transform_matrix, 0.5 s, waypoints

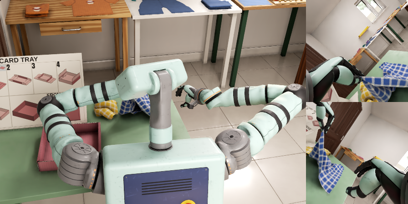R 570 -175 122, 39 34 -86, 87 16 46, 40, tips 13 13 104, 18 66 105, 3 66 105. L 598 41 176, 43 0 -90, -90 -1 -43, 0, tips 12 -38 104, 21 -39 105, 3 -38 105. Base. Camera -636 157 972, 81 -14 -57, -16 -99 3
right matrix: -0.296 0.870 0.394 0.570 0.928 0.164 0.336 -0.175 0.228 0.465 -0.856 0.122; gripper: 0.040; thumb: 0.013 0.013 0.104; index: 0.018 0.066 0.105; middle: 0.003 0.066 0.105
left matrix: 0.012 -0.903 0.429 0.598 -1.000 -0.013 0.002 0.041 0.004 -0.429 -0.903 0.176; gripper: 0.000; thumb: 0.012 -0.038 0.104; index: 0.021 -0.039 0.105; middle: 0.003 -0.038 0.105
base: 0.000 0.000 0.000

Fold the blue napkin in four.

right matrix: -0.298 0.869 0.395 0.560 0.928 0.168 0.332 -0.139 0.222 0.466 -0.857 0.086; gripper: 0.041; thumb: 0.011 0.012 0.104; middle: 0.002 0.066 0.105
left matrix: 0.012 -0.903 0.429 0.599 -1.000 -0.013 0.001 0.042 0.005 -0.429 -0.903 0.206; thumb: 0.014 -0.051 0.098; index: 0.016 -0.030 0.101; middle: 0.004 -0.034 0.102
